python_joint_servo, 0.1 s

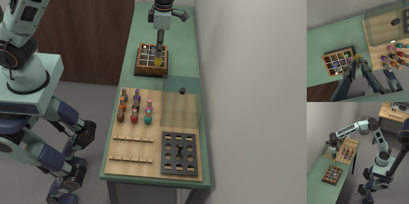R joints 6 28 36 92 -18 66 34, 510 173 172, 1 0 -100, -1 -100 0, 16. Torso joints 334. Camera 482 -634 779, 2 65 -76, 100 5 7
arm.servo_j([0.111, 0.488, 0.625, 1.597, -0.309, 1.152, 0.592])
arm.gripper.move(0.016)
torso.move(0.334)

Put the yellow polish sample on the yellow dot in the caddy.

arm.servo_j([0.016, 0.554, 0.641, 1.495, -0.348, 1.198, 0.684])
arm.gripper.move(0.000)
